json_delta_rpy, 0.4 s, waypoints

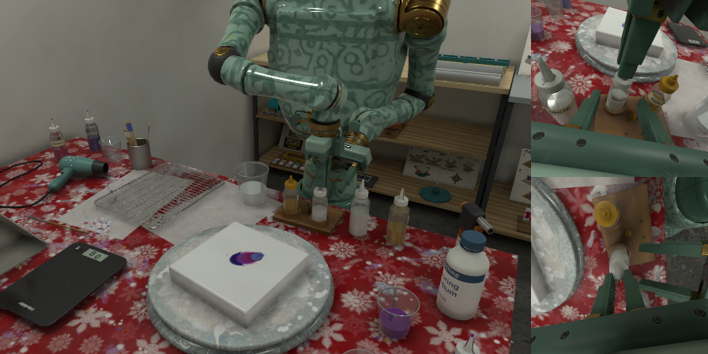R 389 112 138, 0 1 -100, -100 2 0, 14. L 344 118 104, 85 -16 -51, -18 -98 0, 54. Base. Camera 1235 415 623, -78 -42 -47, -47 88 -2

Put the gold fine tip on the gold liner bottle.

{"right": {"position": {"x": -1.0, "y": 0.2, "z": -0.1}, "rotation": {"roll": 0.0, "pitch": 0.0, "yaw": 0.5}, "grip": 0.23}, "left": {"position": {"x": -1.9, "y": -0.5, "z": -0.4}, "rotation": {"roll": 0.0, "pitch": 0.0, "yaw": -0.5}}}
